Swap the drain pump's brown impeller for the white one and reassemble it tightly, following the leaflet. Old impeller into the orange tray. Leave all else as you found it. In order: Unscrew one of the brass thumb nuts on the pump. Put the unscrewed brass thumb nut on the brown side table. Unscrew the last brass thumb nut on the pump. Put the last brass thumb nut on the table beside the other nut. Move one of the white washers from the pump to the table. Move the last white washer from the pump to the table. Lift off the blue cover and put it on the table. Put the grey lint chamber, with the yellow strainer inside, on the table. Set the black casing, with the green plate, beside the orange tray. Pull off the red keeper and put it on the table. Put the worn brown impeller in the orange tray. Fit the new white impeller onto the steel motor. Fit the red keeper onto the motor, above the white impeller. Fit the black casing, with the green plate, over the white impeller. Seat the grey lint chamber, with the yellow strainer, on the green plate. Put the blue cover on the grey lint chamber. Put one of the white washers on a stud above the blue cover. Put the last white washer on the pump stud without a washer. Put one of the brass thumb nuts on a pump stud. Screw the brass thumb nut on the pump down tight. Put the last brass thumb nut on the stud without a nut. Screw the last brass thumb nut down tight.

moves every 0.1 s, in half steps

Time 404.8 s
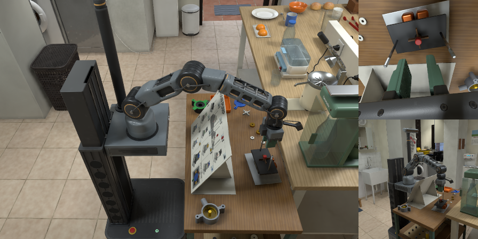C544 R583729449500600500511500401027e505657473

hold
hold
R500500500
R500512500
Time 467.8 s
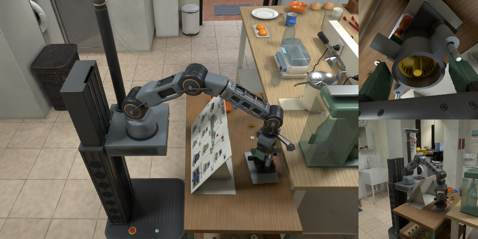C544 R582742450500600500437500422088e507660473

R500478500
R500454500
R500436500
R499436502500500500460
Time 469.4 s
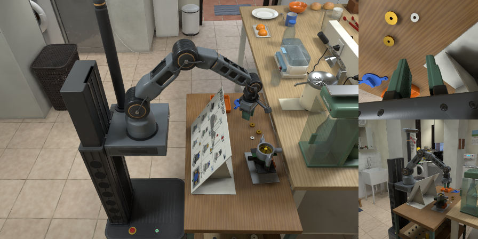C544 R572741506500600499438499422026e499648498

R499536622503498499500
R504536623
R508536623
R513536623
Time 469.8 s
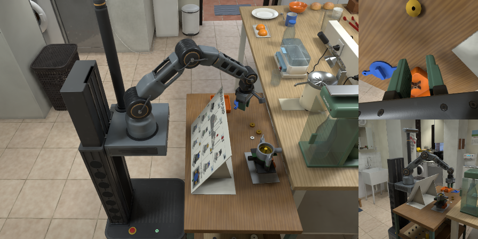C544 R572749532500600500439500421026e503654510

R515536623500498500500
R515534620
R513532612
R512534597
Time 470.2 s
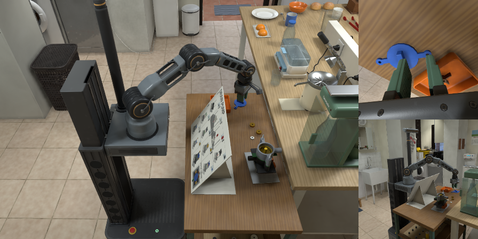C544 R575756557500600499439499421026e507668524

R509538565
R506540532
R504526509
hold
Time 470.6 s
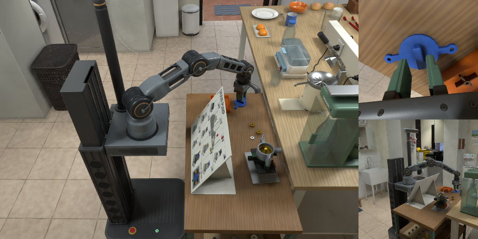C544 R576764566500600499439499421026e509678529

hold
hold
hold
R499514497500498500500
R498528496
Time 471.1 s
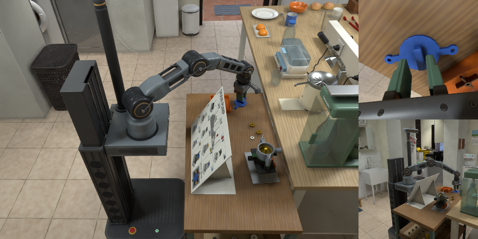C544 R576765566500600500440500420026e509678529

R499532497
R501526498
R501516498
R500506500
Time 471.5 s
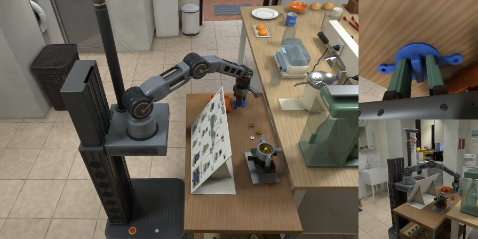C544 R576770566500600500440500420026e510681529

hold
R500500500500500500474
hold
hold
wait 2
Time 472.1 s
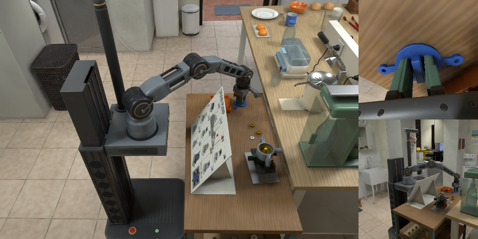C544 R576770566500600500440500420017e510682529

hold
hold
hold
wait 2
R500474493500496500500
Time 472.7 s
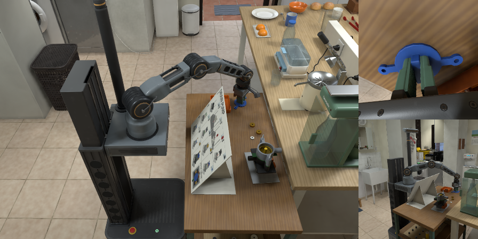C544 R576770566500600500440500420011e510682529

R500450481500492500500
R502438447500488500500
R504442415500486500500
R507440394500484500500
